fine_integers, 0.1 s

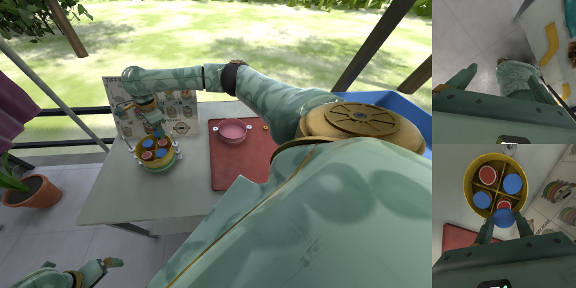R 547 -214 960, 0 0 -100, 99 -15 0, 45. L 343 218 769, 0 0 -100, 0 -100 0, 110. Base. Head -50 52. Camera 109 -57 1386, 40 -47 -78, -76 -65 0
54691,-21374,95970,23815,20483,97,4479,34294,21790,76910,-31407,0,13,11000,0,0,0,-8663,8993

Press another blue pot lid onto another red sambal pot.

54879,-19919,93906,23801,20479,176,3566,34294,21779,76912,-31413,-1,7,11000,-1,5,0,-8660,8993
